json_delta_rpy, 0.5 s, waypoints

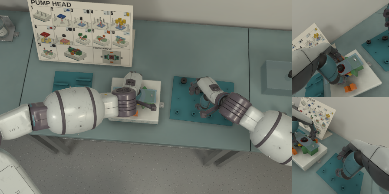R 688 -153 157, -5 22 -97, 97 25 0, 36, tips 22 30 153, 33 86 154, 9 86 154. L 699 92 125, -2 0 -100, -100 -1 2, 64, tips 21 -15 154, 34 -99 155, 9 -100 155. Base. Camera 250 21 1437, 32 2 -95, 8 -100 1

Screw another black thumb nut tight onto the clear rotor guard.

{"right": {"position": {"x": 15.6, "y": 3.9, "z": -7.1}, "rotation": {"roll": -1.0, "pitch": -0.5, "yaw": 4.0}, "thumb": {"thumb_x": 0.2, "thumb_y": -0.2, "thumb_z": 0.0}, "index": {"index_x": 0.0, "index_y": 0.1, "index_z": 0.0}, "middle": {"middle_x": 0.0, "middle_y": 0.1, "middle_z": 0.0}}, "left": {"position": {"x": 0.0, "y": 1.0, "z": 17.0}, "grip": 0.56, "thumb": {"thumb_x": 0.0, "thumb_y": 0.6, "thumb_z": 0.0}, "index": {"index_x": 0.0, "index_y": -2.5, "index_z": 0.0}, "middle": {"middle_x": 0.0, "middle_y": -1.3, "middle_z": -0.1}}, "base": {"forward": 0.0, "left": 0.1, "turn_left": 0.0}}
